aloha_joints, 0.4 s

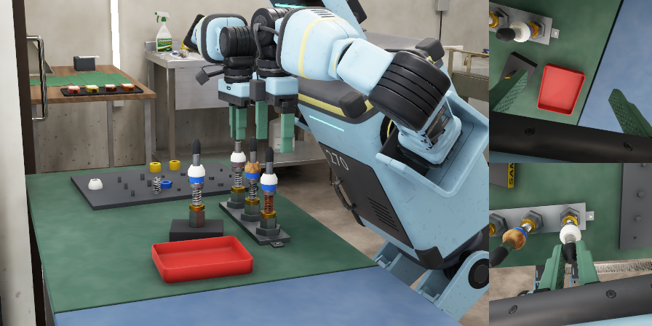R joints 151 33 -90 124 -59 90 83, 350 -98 187, 0 0 -100, 15 -99 0, 16. L joints 154 48 -88 118 123 -102 74, 384 198 239, 0 0 -100, 0 100 0, 110. Torso joints 350. Base. Camera 882 1385 531, -34 -91 -25, -94 35 1
[2.691, 0.830, -1.535, 2.059, 2.142, -1.780, 1.300, 1.00, 2.639, 0.568, -1.563, 2.157, -1.037, 1.565, 1.440, 0.15, 0.350, 0.000, 0.000, 0.000]

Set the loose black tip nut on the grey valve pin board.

[2.689, 0.830, -1.537, 2.060, 2.140, -1.779, 1.299, 1.00, 2.502, 0.561, -1.423, 2.161, -1.094, 1.668, 0.608, 0.00, 0.351, 0.000, 0.000, 0.000]
